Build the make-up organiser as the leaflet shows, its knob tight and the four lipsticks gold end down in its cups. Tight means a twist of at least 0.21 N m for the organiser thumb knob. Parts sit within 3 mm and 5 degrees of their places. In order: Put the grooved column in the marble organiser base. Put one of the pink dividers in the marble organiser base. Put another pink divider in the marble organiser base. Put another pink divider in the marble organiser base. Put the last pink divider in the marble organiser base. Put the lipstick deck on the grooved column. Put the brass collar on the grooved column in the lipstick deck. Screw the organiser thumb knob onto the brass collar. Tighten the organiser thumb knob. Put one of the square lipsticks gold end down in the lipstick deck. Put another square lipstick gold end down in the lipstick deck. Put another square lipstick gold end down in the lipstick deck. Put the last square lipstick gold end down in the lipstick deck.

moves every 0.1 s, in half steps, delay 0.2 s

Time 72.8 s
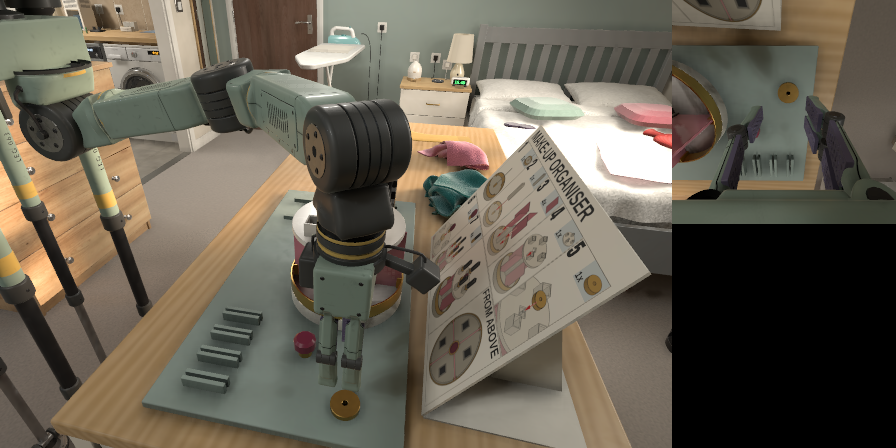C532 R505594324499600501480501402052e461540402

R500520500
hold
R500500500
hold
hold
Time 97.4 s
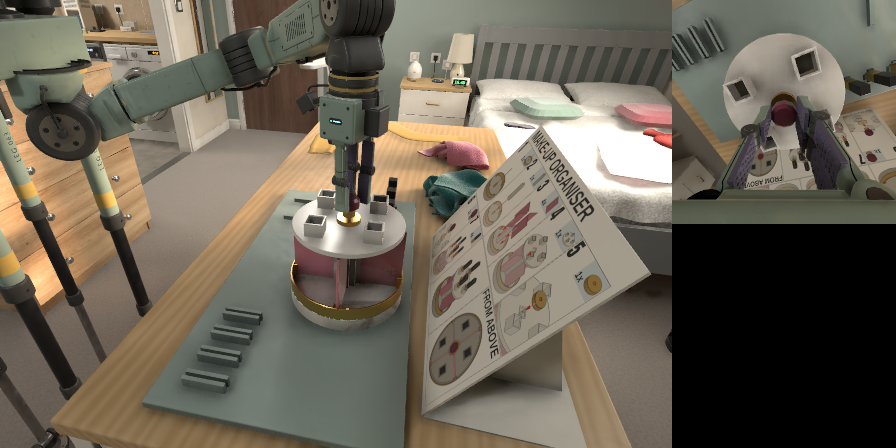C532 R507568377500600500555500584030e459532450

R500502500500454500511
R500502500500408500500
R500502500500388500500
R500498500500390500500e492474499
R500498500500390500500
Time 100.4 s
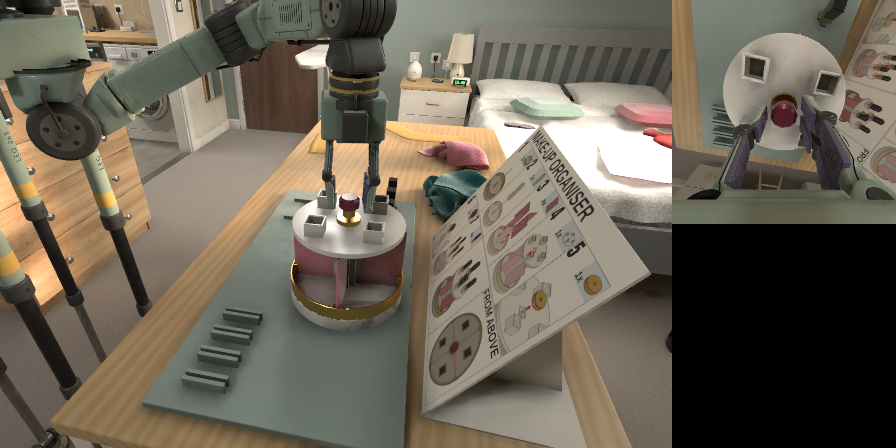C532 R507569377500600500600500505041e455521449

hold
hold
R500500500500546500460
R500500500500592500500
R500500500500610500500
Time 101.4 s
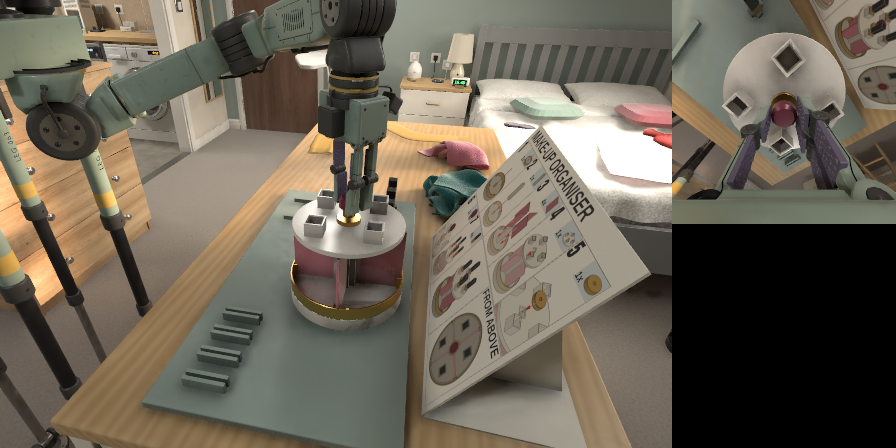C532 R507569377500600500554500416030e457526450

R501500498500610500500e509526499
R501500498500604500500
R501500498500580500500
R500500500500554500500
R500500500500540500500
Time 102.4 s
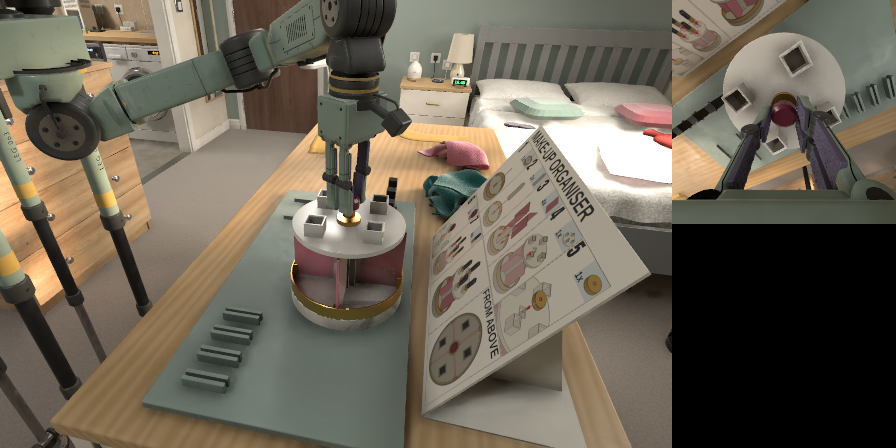C532 R507569377500600501428500430030e459533449

R498500499499606502500
R499500497499606502500e499502502
R499500497499580502500e496486501
R498500499499554502500
R498500499499540502500
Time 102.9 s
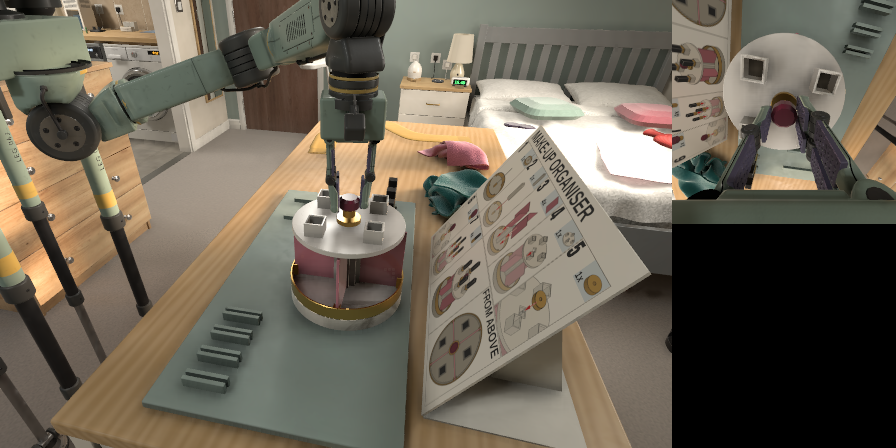C532 R507569377500600500400500509030e459532450

R498500499499538502500
R498500499499538502500
R498500499499540502500
R498500499499566502500
R498500499499594502500e501498498
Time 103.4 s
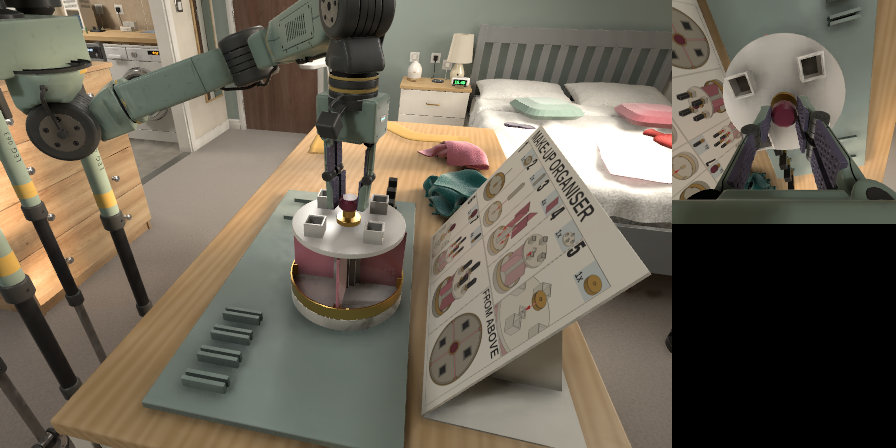C532 R507569377500600500411500545030e459532450

R498500499499610502500e496488501
R498500499500610500500
R498500499500612500500
R498500499500612500500e500500500
R498500499500612500500e498492499
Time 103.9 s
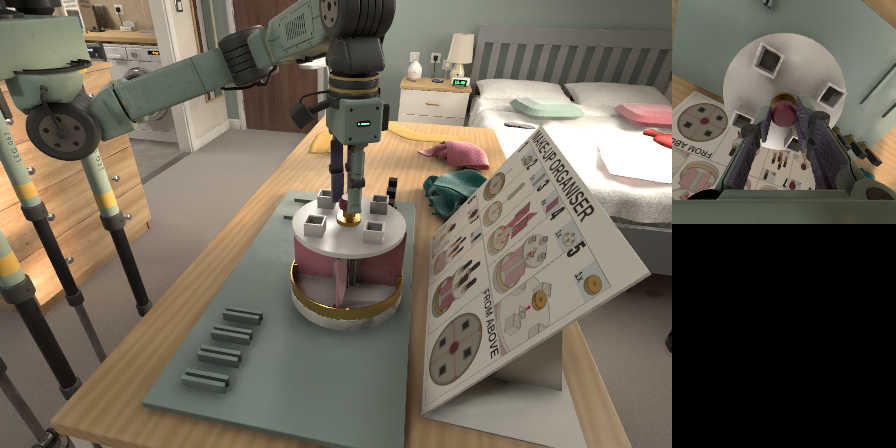C532 R507569377500600500480500598030e459532450

R498500499500604500500
R498500499500564500500
R498500499500522500500
hold
hold
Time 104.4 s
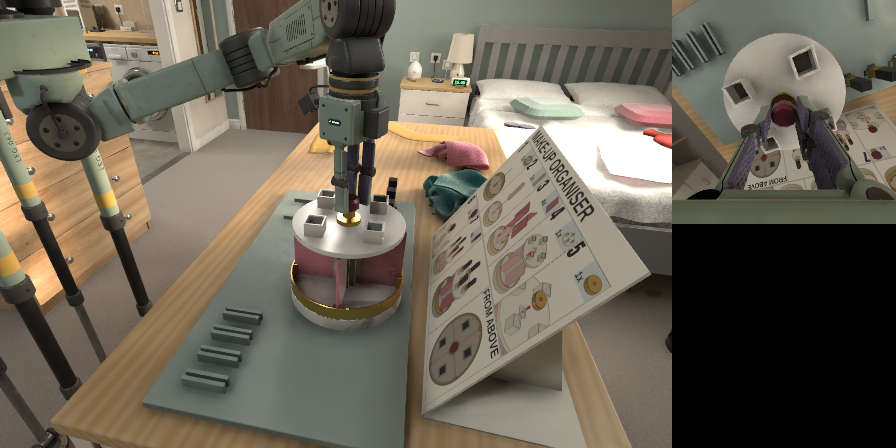C532 R507569377500600500557500582030e459532450

R500500500500454500511
R500500500500408500500
R500500500502388501500
R500500500500390500500
R500500500500388500500
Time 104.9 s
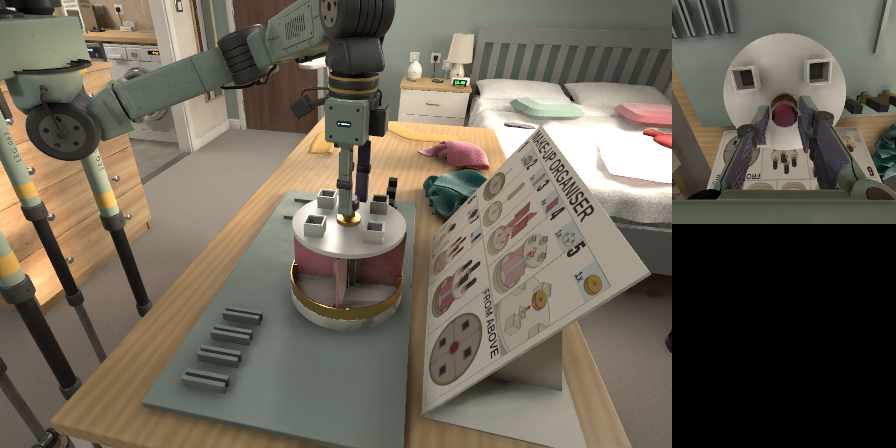C532 R507569377500600500518500598040e459531450

R499500502500388500500
R500498500500390500500
R500500500500390500500e489474500
R500500500500388500500
R500500500500390500500
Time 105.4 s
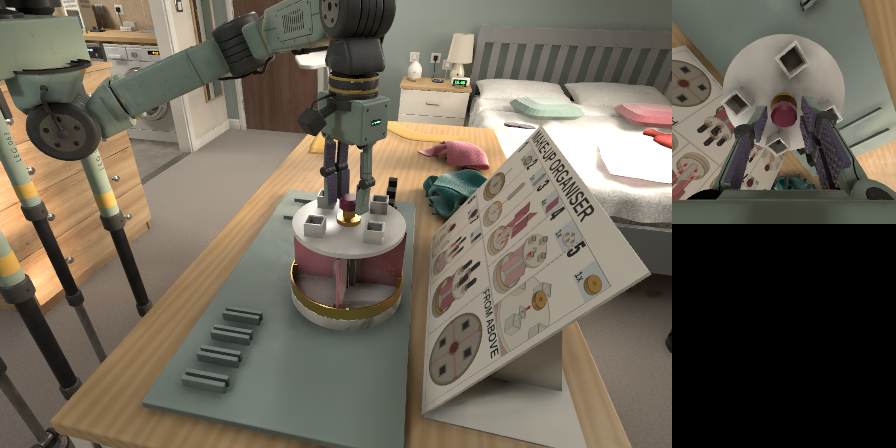C532 R507569377500600500424500565041e457526450

R500500500500390500500e496492501
R500500500500390500500e499500502
R501500503500390500500
R501500503500388500500e499502502
R500500500500390500500
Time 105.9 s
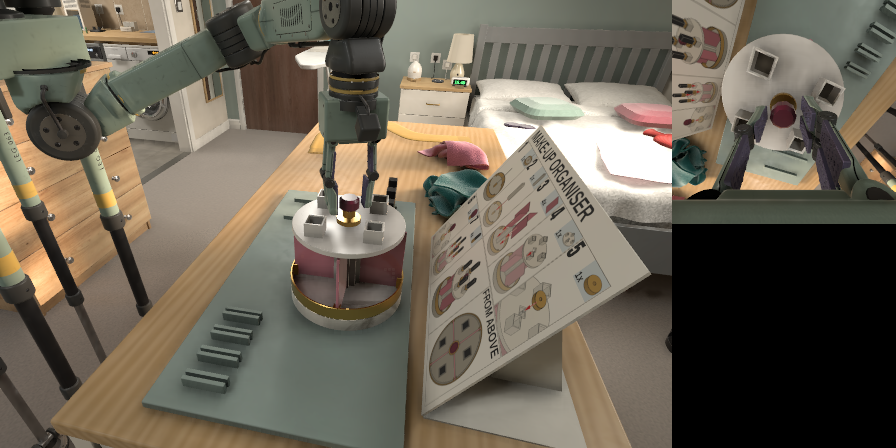C532 R507569377499600500405499468041e455522450

R500500500500390500500e501498498
R500498500502390501500e501506503
R498500499500390500500
R500502500500390500500e500500500
R500500500500390500500e502504501
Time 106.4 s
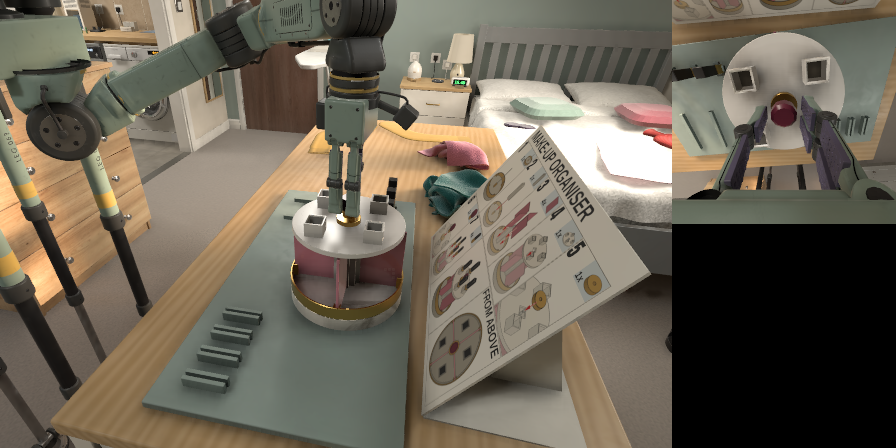C532 R507569377499600500480500402041e455522450

R500500500500390500500e503502499
R500500500502392501500e503506499
R500500500502390501500
R500500500500388500500e500500500
R500498500500388500500e501504503
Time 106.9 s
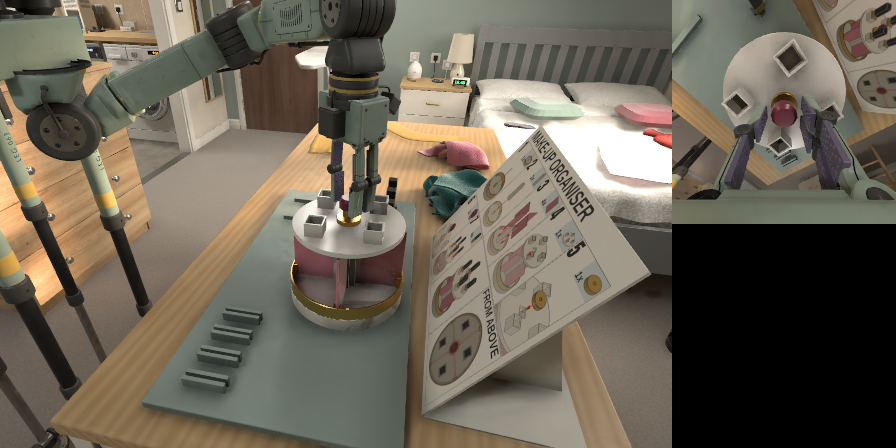C532 R507569377500600500573500432041e455522450

R500500500500396500500
R500500500500434500500
R500500500500478500500
hold
hold
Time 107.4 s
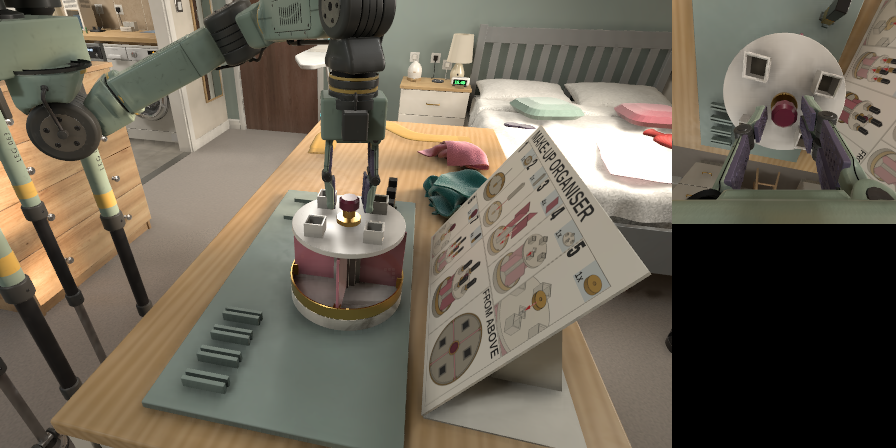C532 R507569377500600500600500506041e454521450

R500500500500546500460
R498500499500592500500
R500500500500610500500
R500500500500610500500
R500500500500612500500
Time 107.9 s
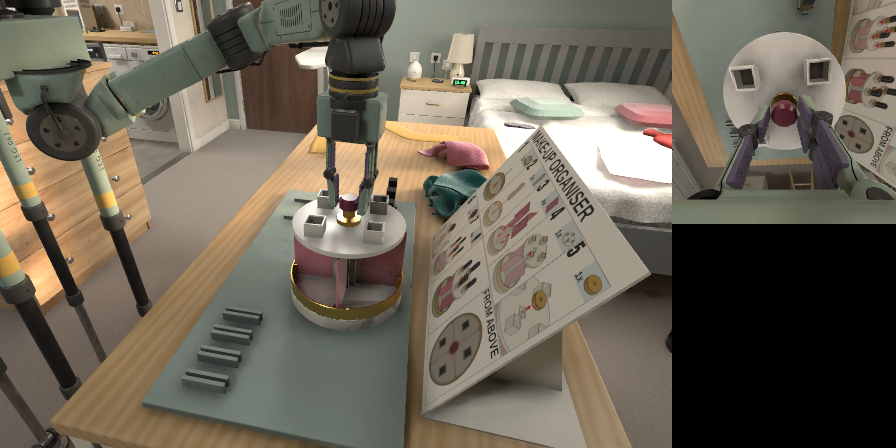C532 R507569377500600500593500464031e455523450

R500500500500612500500
R500500500500610500500
R500500500500606500500e508524501
R501500498500580500500
R501500498500552500500
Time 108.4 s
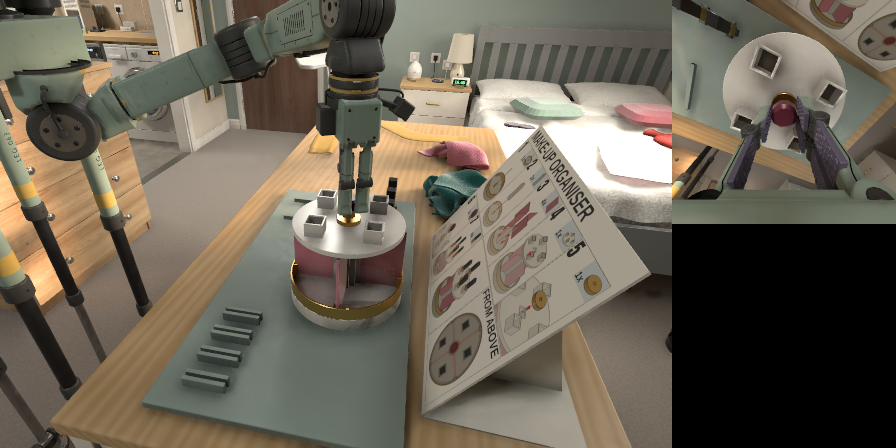C532 R507569377500600500516500401030e458528450

R501500498500538500500
R501500498500538500500
R501500498500536500500
R501500498500542500500
R501500498500568500500
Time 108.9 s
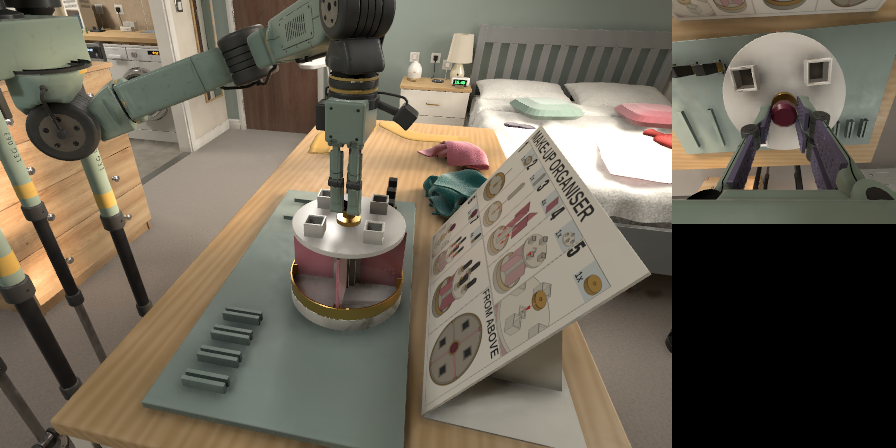C532 R507569377500600500469500405030e459531450

R501500498500594500500e497496501
R501500498499608502500
R501500498499610502500
R499500497497612501500
R499500497497608501500e497492503
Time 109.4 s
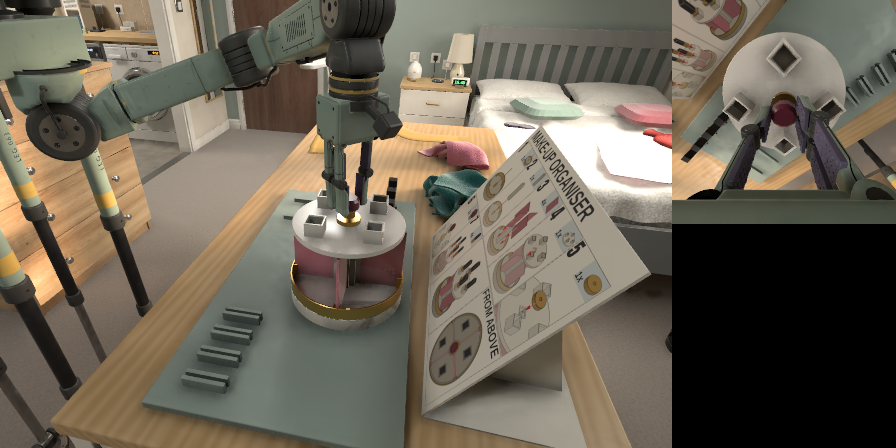C532 R507569377500600501412500453030e459532450

R499500497499580502500
R499500497499550502500e496490501
R499500497499540502500
R498500499499538502500
R499500497499536502500
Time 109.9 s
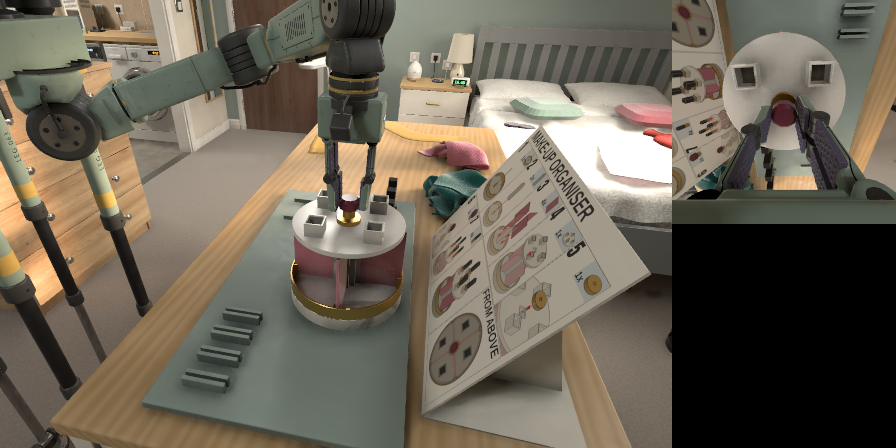C532 R507569377500600500403500525030e459531450

R499500497499542502500
R499500497499566502500
R498500499499594502500e497494501
R498500499499608502500
R498500499500606500500
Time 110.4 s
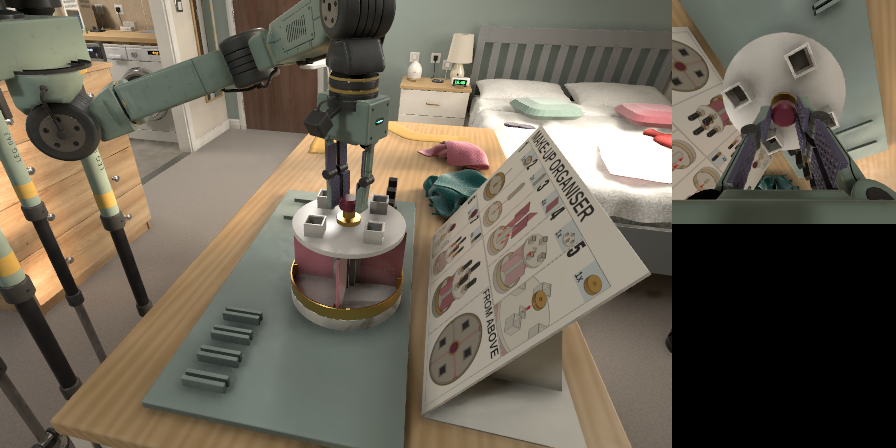C532 R507569377500600500427500569030e459533450

R498500499500582500500
R498500499500552500500
R498500499500538500500
R498500499500536500500
R498500499500536500500e495486502
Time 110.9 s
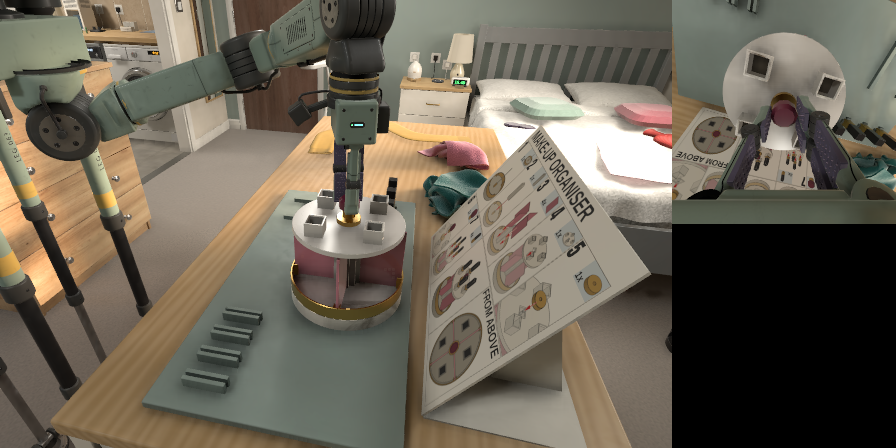C532 R507569377500600500494500600030e459533450

R498500499500542500500e493478502
R498500499500568500500
R498500499500588500500
R498500499500562500500
R498500499500522500500
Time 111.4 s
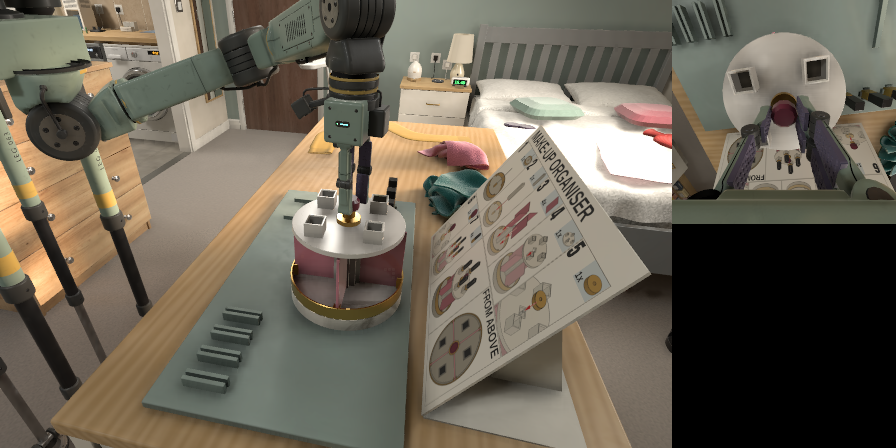C532 R507569377500600500542500591030e459532450

hold
hold
R498500499500454500511
R498500499500406500500
R498500499500388500500
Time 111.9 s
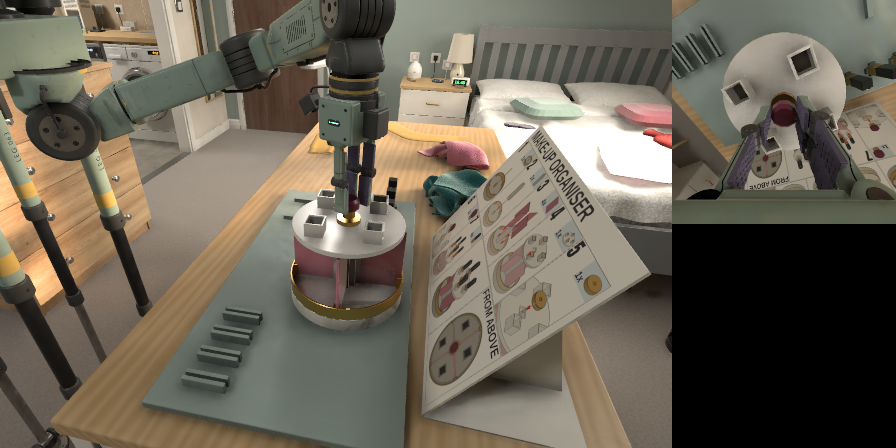C532 R507569377500600500555500583030e459533450

R501500503500388500500
R502500501500390500500
R500500500500390500500
R500500500500388500500e489474500
R499500502500390500500
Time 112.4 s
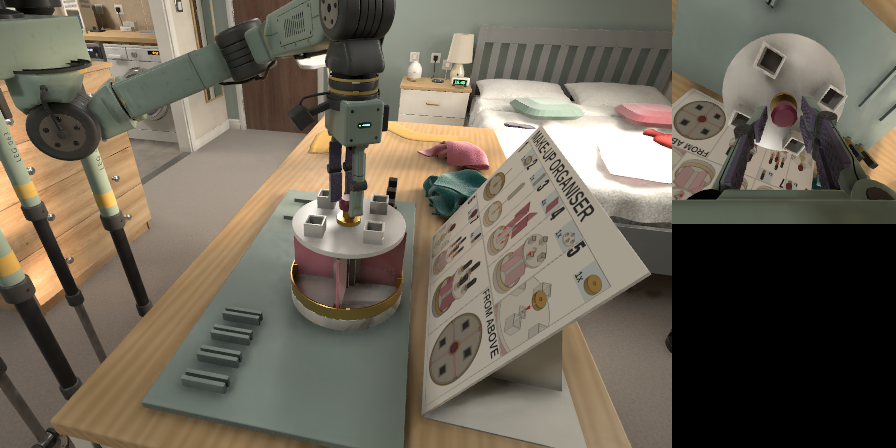C532 R507569377500600500457500590041e458529450

R499500502500390500500
R500500500500390500500
R502500501500388500500
R500498500500390500500e500500500
R500498500500388500500
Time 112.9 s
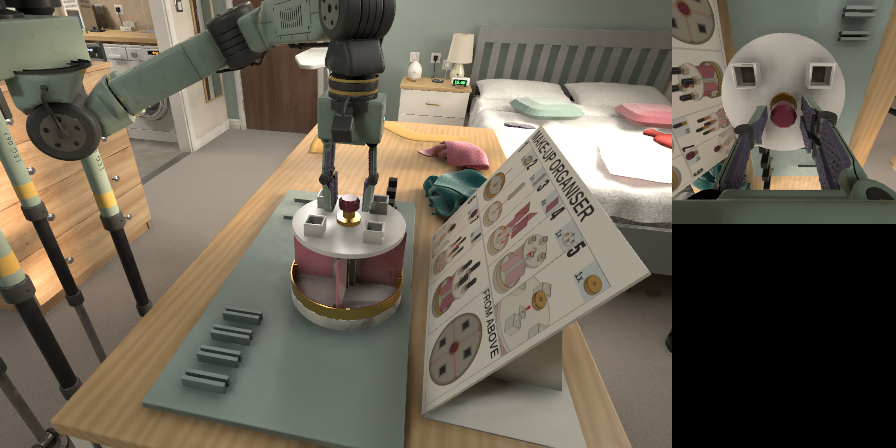C532 R507569377500600500400500509041e455523450

R500500500500388500500e499502502
R500500500500390500500e501504503
R500500500500390500500
R500500500500390500500e502504501
R500500500500390500500
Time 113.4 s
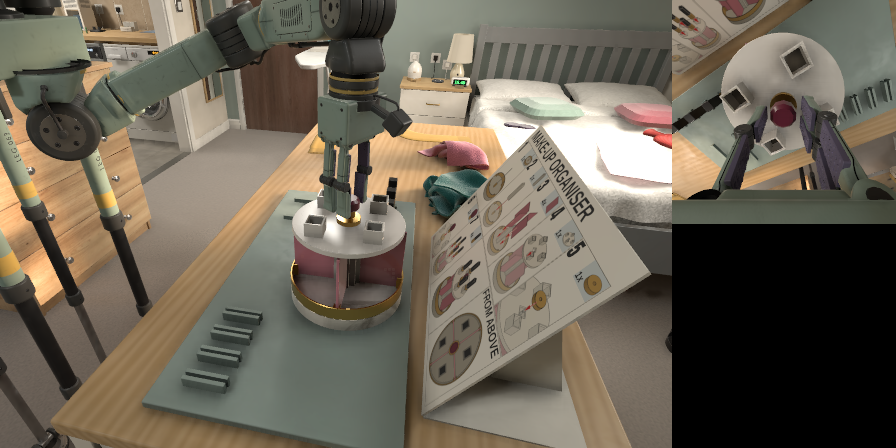C532 R507569377499600500442499419041e455522450

R500502500500390500500e498496499
R499500502502388501500e503504499
R500500500500392500500
R502500501500390500500e502504501
R500500500500388500500e502504501
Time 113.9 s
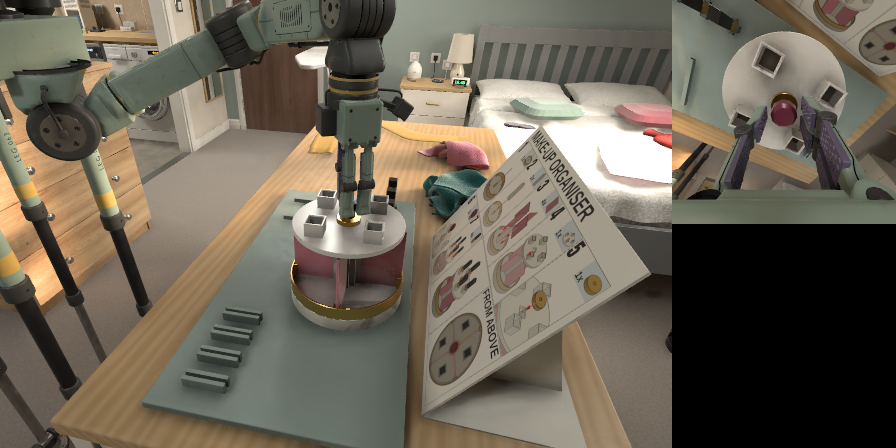C532 R507569377499600500540500408041e455522450

R500500500500390500500
R500500500502390501500e501500498
R500498500500396500500
R500502500500436500500
R499500502500478500500
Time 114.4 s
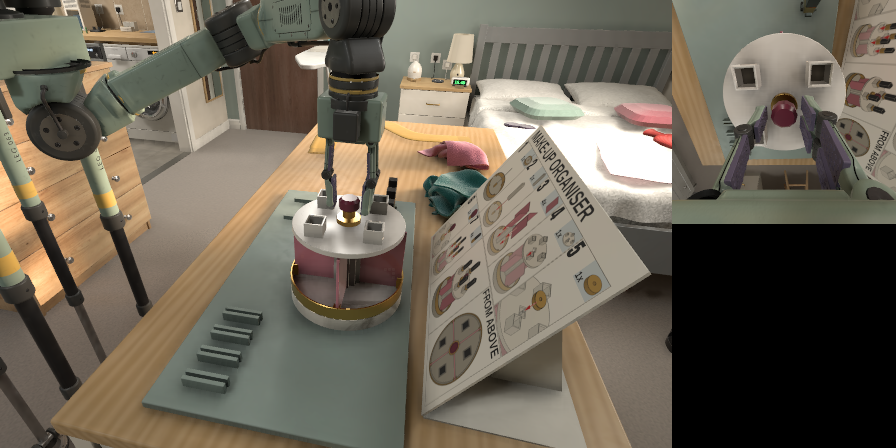C532 R507569377500600500599500488041e455522450

hold
hold
R501500498500548500460e509518499
R501500498500594500500
R500502500500610500500
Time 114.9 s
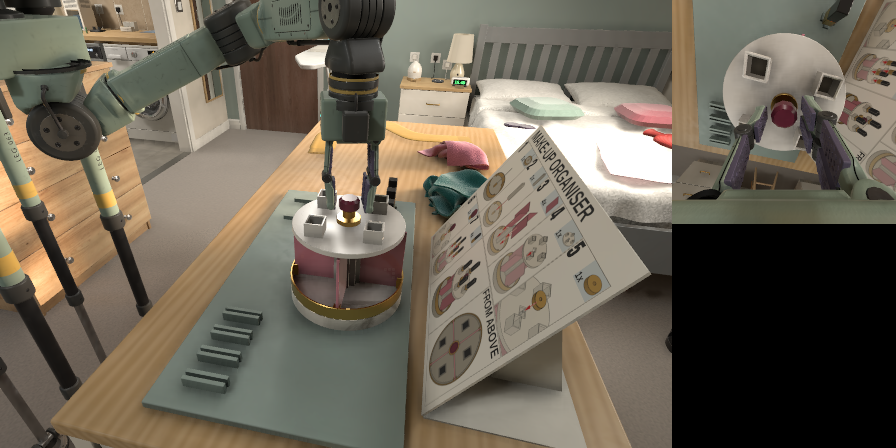C532 R507569377500600500600500503041e454521450

R500500500500610500500
R500500500500610500500
R500500500500610500500
R500500500500612500500
R500500500500612500500
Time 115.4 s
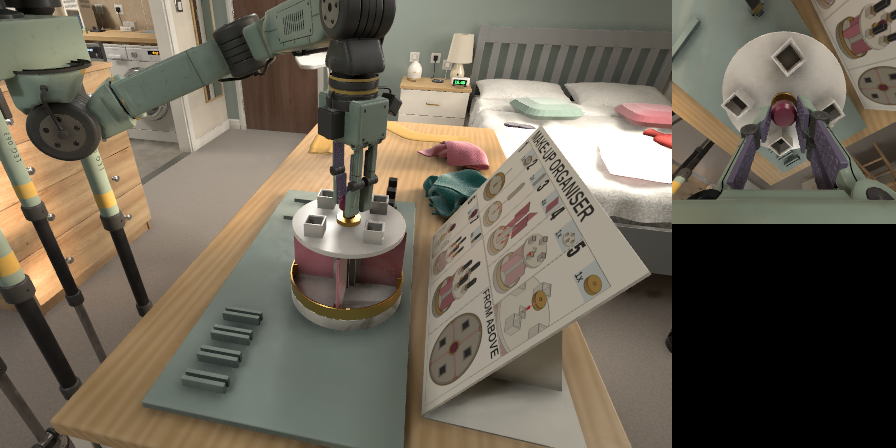C532 R507569377499600500555500416030e457527450

R500500500500610500500
R501500498500608500500
R501500498498610499500
R501500498498608499500e500498500
R501500498500582500500
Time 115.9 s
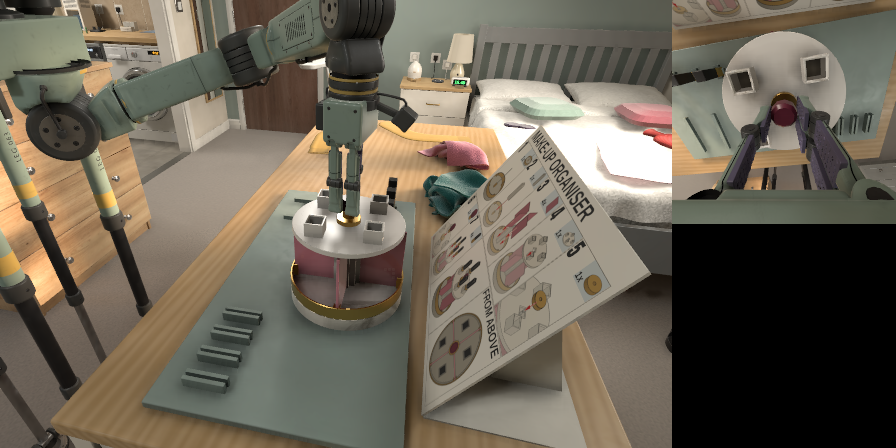C532 R507569377500600500456500410030e459532450

R501500498500554500500
R501500498500540500500
R501500498500536500500
R501500498499536502500
R501500498499542502500
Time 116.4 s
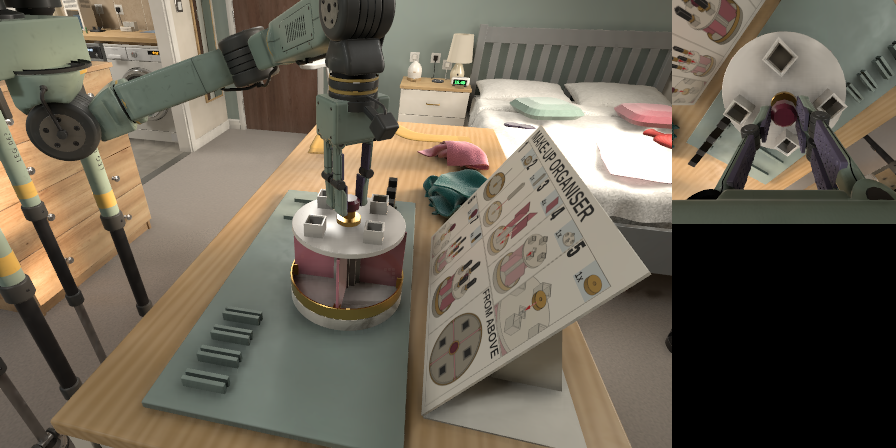C532 R507569377500600501412500453030e459532450

R499500497497568501500e500500500
R499500497497594501500e495488502
R499500497499608502500
R499500497499606502500
R499500497499580502500
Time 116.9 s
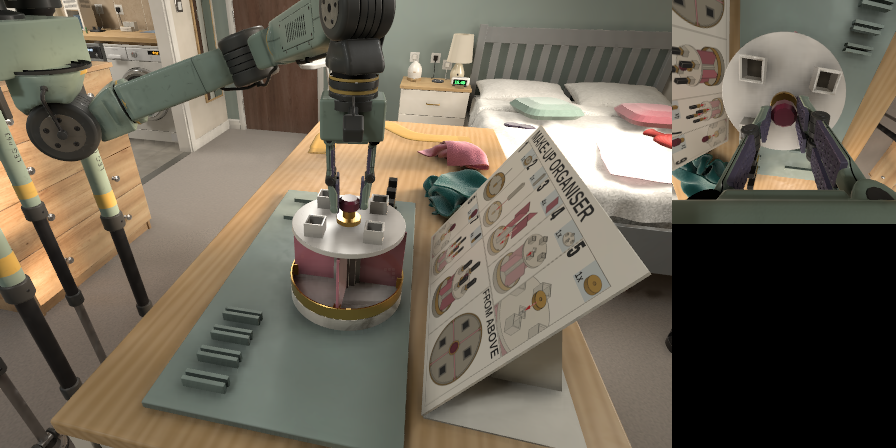C532 R507569377500600500401500514030e459532450

R499500497499554502500
R499500497499540502500
R499500497499538502500e498492499
R499500497499538502500e493478502
R498500499499540502500
